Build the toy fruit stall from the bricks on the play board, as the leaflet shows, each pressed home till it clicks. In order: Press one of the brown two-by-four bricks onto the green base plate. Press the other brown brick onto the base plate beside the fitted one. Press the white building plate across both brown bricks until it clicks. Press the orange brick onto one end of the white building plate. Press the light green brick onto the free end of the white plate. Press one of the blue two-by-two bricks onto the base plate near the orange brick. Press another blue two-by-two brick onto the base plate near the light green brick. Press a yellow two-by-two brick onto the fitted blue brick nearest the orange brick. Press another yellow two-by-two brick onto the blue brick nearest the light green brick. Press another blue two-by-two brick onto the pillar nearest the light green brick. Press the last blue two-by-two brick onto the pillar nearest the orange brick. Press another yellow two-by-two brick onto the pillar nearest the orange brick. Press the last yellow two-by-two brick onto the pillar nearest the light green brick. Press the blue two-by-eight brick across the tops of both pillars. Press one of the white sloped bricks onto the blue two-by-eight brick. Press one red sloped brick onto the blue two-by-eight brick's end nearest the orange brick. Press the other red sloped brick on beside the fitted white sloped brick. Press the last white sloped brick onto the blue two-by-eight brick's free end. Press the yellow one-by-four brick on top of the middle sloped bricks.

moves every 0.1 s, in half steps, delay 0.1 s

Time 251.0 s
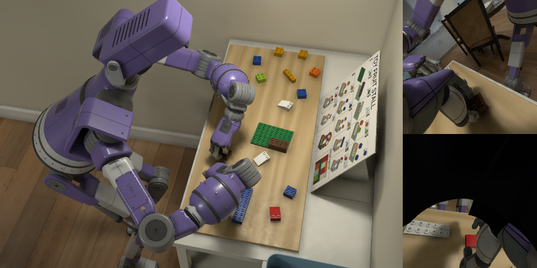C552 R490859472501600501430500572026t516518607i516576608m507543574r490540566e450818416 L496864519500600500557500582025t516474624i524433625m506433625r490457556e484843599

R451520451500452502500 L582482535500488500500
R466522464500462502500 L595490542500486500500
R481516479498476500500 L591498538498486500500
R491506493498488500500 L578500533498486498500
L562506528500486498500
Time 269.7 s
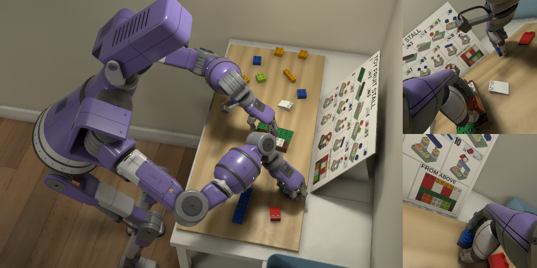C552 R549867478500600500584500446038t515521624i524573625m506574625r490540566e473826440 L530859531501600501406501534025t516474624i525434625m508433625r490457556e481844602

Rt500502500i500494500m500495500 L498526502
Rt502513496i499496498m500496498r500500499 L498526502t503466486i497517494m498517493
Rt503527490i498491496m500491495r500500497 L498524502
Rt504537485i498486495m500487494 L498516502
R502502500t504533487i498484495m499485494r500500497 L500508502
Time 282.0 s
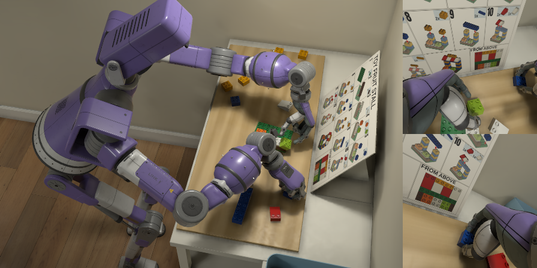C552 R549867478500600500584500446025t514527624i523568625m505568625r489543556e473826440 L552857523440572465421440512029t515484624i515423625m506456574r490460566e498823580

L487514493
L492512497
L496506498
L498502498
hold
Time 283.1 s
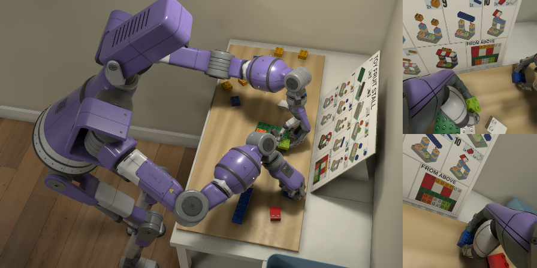C552 R549867478500600500584500446025t514527624i523568625m505568625r489543556e473826440 L549860521440572464421440512017t515476624i515430625m506456574r490460566e496826581

Rt502532488i499482494 Lt500496499i500505499r500500499
Lt501489496i502512496m500500497r500500497
Lt502481493i503519493
Li503518494m500500497r500500497
Lt501480494i502519494m500500497r500500497
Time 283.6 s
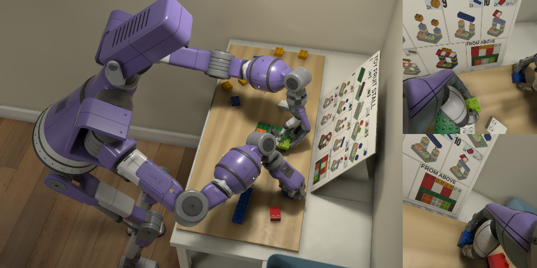C552 R549867478500600500584500446025t513527624i524567625m506568625r489543556e473826440 L550860521440572464421440512015t515474624i516432625m506456571r490460564e496826580

Lt500482495m500500497
Lm500500497r500500497
Rt505533487 Lm500500497r500500497
hold
L498498502m500500497r500499497
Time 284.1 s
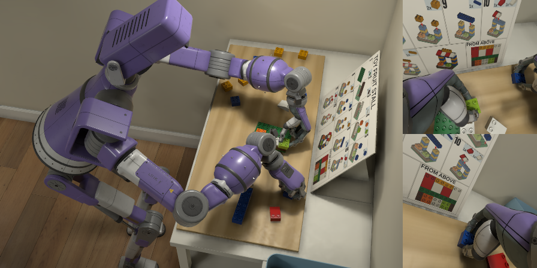C552 R549867478500600500584500446025t513527624i524567625m506568625r489543556e473826440 L550860521440572464421440512012t516472623i515434624m506456567r490460559e497826580

L498494502
L500486500
L500480500i503517495m500499498r500499499
L500476500t501491497i501508498
L502470500t501494499i501505499r500499499e506478506
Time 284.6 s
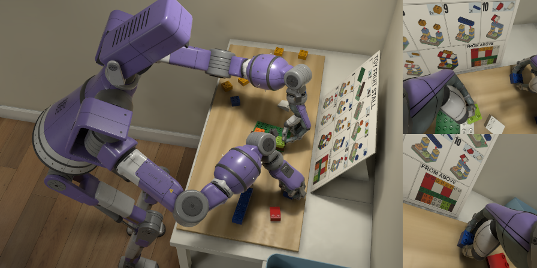C552 R549867478500600500584500446025t513527624i524567625m506568625r489543556e473826440 L549856521440572464421440511000t516459620i517448621m506456563r490458557e497825581

L500466500t501493498i501506498r500499499e509474509
L500470500t499507504i498492504m500501511r500502510e507478508
Lt499505503i498493503r500502510
Rt506533487 L500496500t500496500i500502500m500500507r500501506
Lt500501501i500497501m500500503r500500503
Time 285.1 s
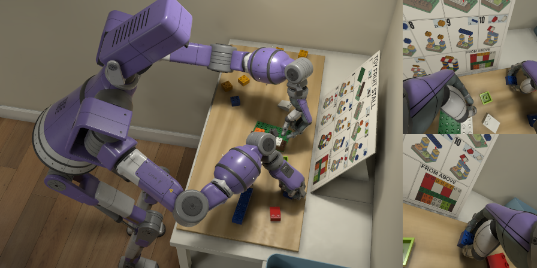C552 R549867478500600500584500446025t513527624i524567625m506568625r489543556e473825440 L550850521440572464421440512000t515463623i516442624m506457572r490460565e498820582

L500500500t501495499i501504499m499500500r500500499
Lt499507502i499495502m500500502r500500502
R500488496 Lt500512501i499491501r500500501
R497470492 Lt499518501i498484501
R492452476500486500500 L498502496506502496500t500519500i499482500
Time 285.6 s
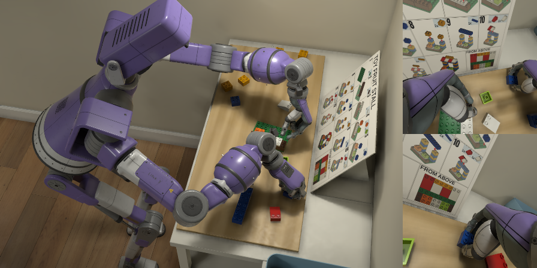C552 R549865477500600500584500446025t514527624i524567625m506568625r489543556e473825439 L550850521440572464421440512005t515468624i516438625m506456574r490460566e498820582

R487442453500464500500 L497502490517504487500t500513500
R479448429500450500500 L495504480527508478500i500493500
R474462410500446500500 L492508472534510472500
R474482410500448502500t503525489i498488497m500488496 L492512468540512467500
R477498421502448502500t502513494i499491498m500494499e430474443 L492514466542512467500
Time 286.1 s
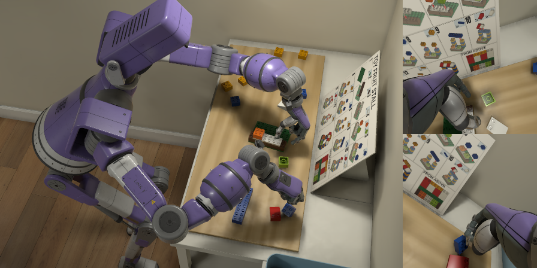C552 R544853460500600499598500481000t516549617i523556622m505555620r489543556e461818424 L549852517454587486411454505029t515484624i515423625m506456574r490460566e499819579

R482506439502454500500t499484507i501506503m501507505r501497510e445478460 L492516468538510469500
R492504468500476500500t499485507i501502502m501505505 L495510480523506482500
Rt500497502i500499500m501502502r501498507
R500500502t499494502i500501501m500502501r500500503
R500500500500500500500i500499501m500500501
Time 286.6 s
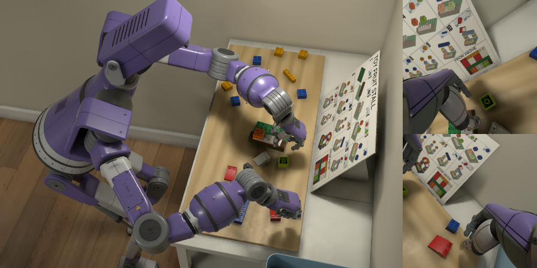C552 R541854450500600500600500507002t516540623i523558624m506558624r490540565e450814415 L548855513470595509405470502029t515484624i515423625m506456574r490460566e499817572

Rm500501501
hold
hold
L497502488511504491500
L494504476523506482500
